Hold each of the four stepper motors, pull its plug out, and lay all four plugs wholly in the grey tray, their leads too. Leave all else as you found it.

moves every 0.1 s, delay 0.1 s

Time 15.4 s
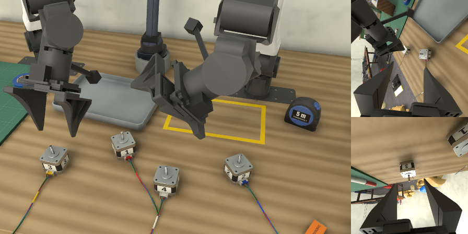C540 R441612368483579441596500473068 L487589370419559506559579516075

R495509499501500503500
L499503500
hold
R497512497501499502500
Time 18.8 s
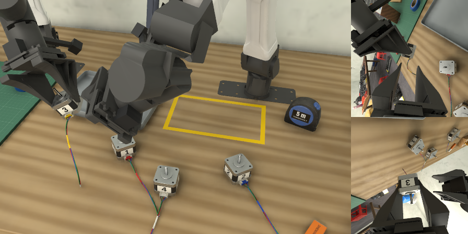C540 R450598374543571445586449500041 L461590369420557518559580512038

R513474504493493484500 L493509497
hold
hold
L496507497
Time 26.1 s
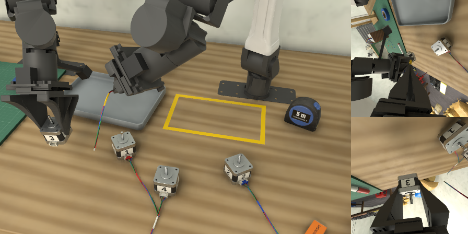C540 R441613366498582443597488479041 L472589379420559509541565436001

R492538476491508510500 L510515567462542494500
R495531486494505505500 L503518565462541494500
R498522492 L497518564461540494500
R501511492495502501500 L490517560461539497500
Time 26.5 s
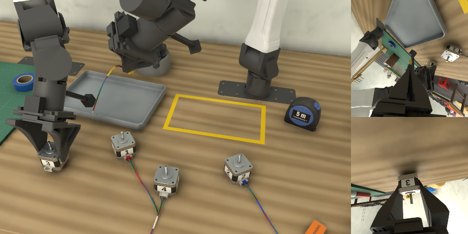C540 R439624362485580442596499474041 L473590399427565520512541409001

R502504491 L485517555462536500500
R502502492 L487526546467532503500
L489537534471527504500
L497554522478521503500
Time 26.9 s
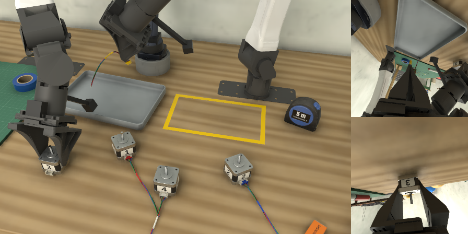C540 R439626361485579441596498473041 L469595417436573525479514403001

R501502495 L505565513483516501500
L510564505488511500500
L511556501492507499500
L509543499496505500500
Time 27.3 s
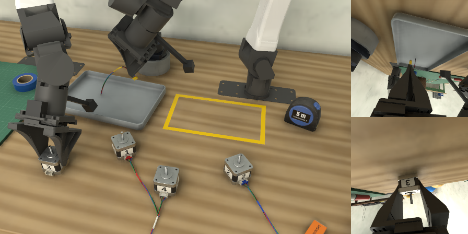C540 R439626361485579440596499473041 L472611423442577525464503407001

L506529498499503501500
L502517499500502501500
L501511499
hold
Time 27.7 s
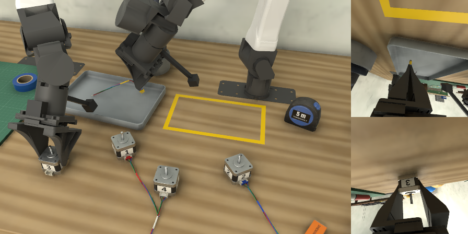C540 R439626361485579440596499473041 L475620423443579525462502407001

hold
hold
hold
L500500500500500500500
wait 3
R501502495497502500526 L500500500500500500540
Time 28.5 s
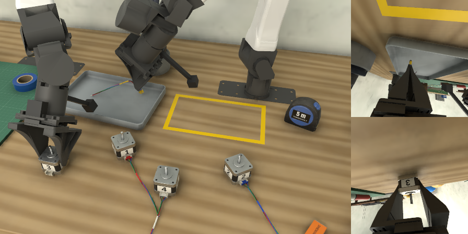C540 R439626361485579440596499473041 L474620423443578525462501407001

L500500500500500500540
L500500500500500500540
R501503498499501500500 L500500500500500500532
hold
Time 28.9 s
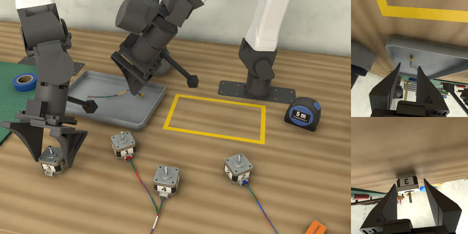C540 R439625360484578439596498473067 L474620423443578525462501407054

hold
R501500501 L502497497500498499500
R501489505501501500500 L505488491500493499500
R503478511503501499500 L508476482499487499500
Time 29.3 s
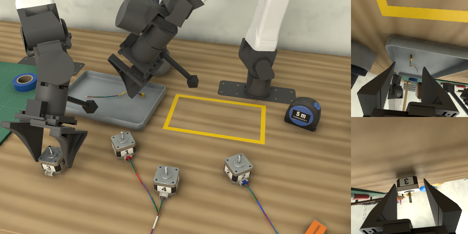C540 R439625360484578439596498473067 L474620423443578525462501407067

R507468518505500497500 L511463471499479500500
R511455523506499493500 L510452458498470503500
R514443523505499487500 L508449448497462506500
R518438524506499481500 L510457440497454507500
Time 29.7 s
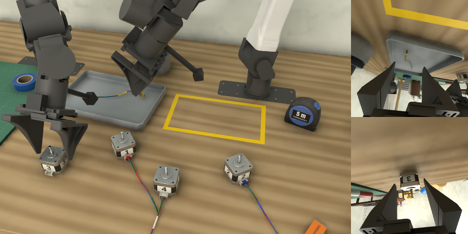C540 R439621364485580442596499473067 L477613417439578516475501403067

R522440525509499475500 L515475435498448507500
R527445524512498469500 L519488432498444507500
R530452521514498464500 L520496430498441507500
R531460518516498460500 L522502430498440507500
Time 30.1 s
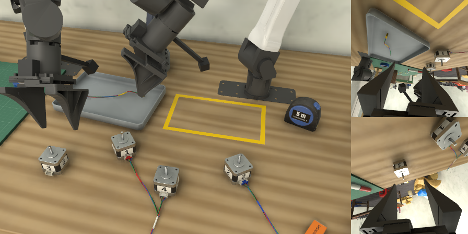C540 R444606368501584445595482474067 L480604401434574489515498401067

R532470515518498457500 L524509431499439505500
R533475511518498456500 L523507430498439506500
R534473506516497454500 L519502428497440508500
R534472502515497454500 L517501428497442508500
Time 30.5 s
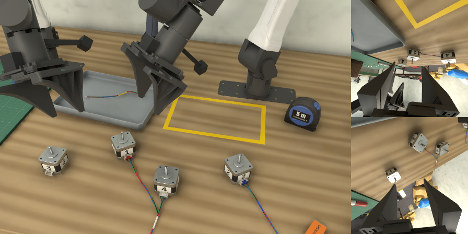C540 R449600370528586456585457470067 L486606385444572458559499419067

R533476504516497454500 L516501429496446509500
R530480505516498456500 L514499431495451509500
R527480504515498459500 L511497432494458510500
R522483505513499464500 L510499436494464509500
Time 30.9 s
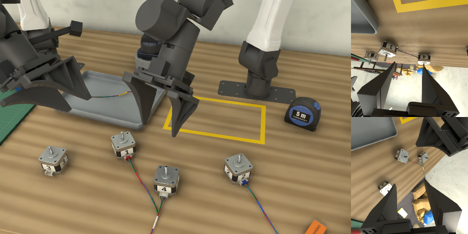C540 R455595371556576467566435464067 L492609369466571438588500452067

R517490505512499471500 L510502445495471507500
R513495504511499478500 L509503456496478505500
R509499502 L505502468497485503500
R505502501
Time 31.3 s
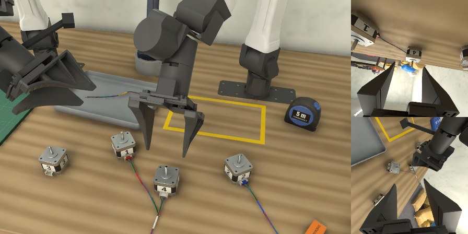C540 R460591372574562474549424457067 L496612356482568429597502477067

R503503501504500494500
R501505501 L497494488
hold
R500506500
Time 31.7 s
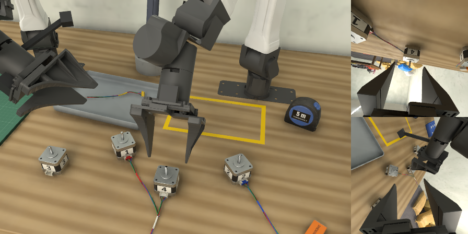C540 R460590373576560476547423456067 L496613354483568429598503479067

hold
hold
hold
hold
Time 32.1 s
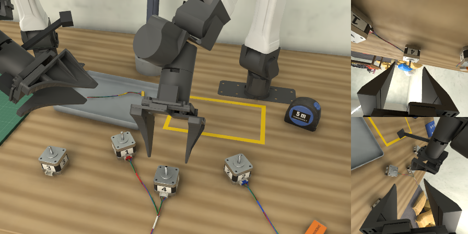C540 R460590372576560475546423456067 L496613354483568429598503480067

hold
hold
hold
hold
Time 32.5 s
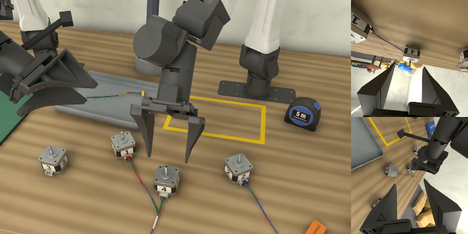C540 R460590372576560475546423456067 L496613354483568429598503480067

hold
hold
hold
hold
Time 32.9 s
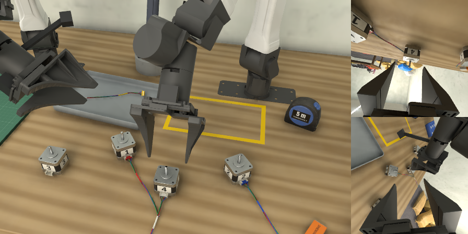C540 R460590372576560475546423456067 L496613354483568429598503480067

hold
hold
hold
hold
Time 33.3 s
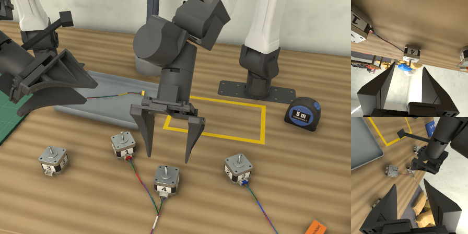C540 R460590372576560475546423456067 L496613354483568429598503480067

hold
L500504489497498500500
L502514487497499498500
L502522484496499498500
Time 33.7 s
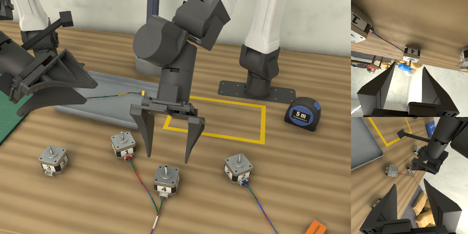C540 R460590372576560475546423456067 L496613354483568429598503480067

L502528482
L503532484
L503532487499500498500
L501527490
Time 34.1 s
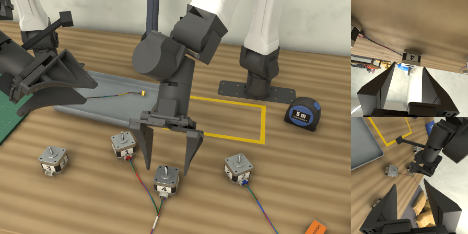C540 R460590372576560475546423456067 L496619351484567428598501480067

L500522493500501500500
L500517496
L500513498501502500500
L501510500
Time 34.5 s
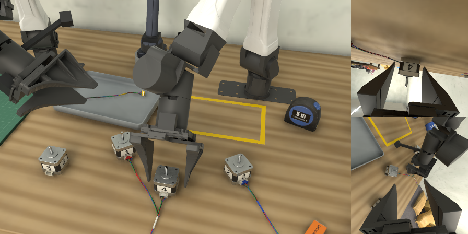C540 R460590372576560476546423456067 L496624349485567427598501480067

hold
L502508501502501499500
hold
hold
R500506500502501498470 L503508502502501499460
